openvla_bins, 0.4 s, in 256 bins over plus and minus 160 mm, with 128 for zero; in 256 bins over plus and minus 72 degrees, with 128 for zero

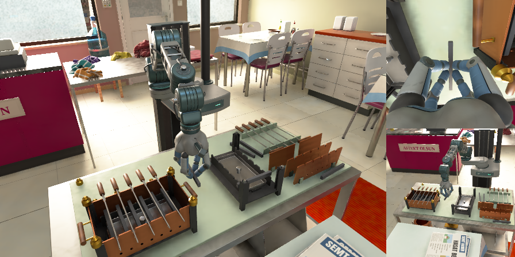R -2 143 843, 3 87 49, -90 -18 39, 13, tips 0 -16 156, 16 0 157, 0 16 156, -16 0 156. Base. Camera 623, -3 -87 -49

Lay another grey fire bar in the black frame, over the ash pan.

159 74 133 126 83 103 0 128 128 128 128 128 128 128 128 128 128 128 128 128 128 128
